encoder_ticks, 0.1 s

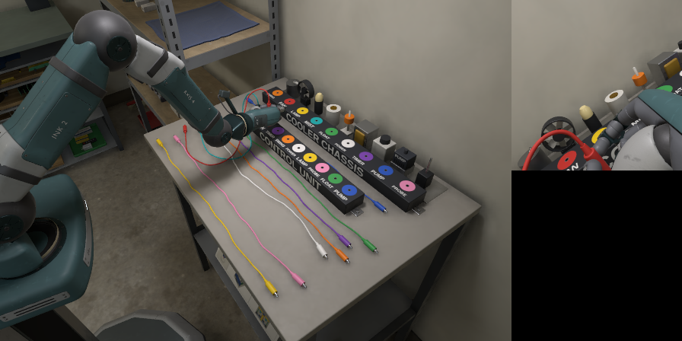R joints -22 50 105 -48 80, 691 293 936, 46 82 -33, 87 -50 -3, 1, tips 18 35 106, 18 56 108, 6 45 62. Torso joints 624. Base. Camera 349 -540 1537, 23 69 -69, 92 -38 -8
1798,2612,3243,1498,2955,1,18,35,106,18,56,108,6,45,62,624,0,0,2048

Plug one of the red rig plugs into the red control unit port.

1798,2614,3242,1497,2955,0,19,45,102,20,45,101,7,45,62,624,0,0,2048
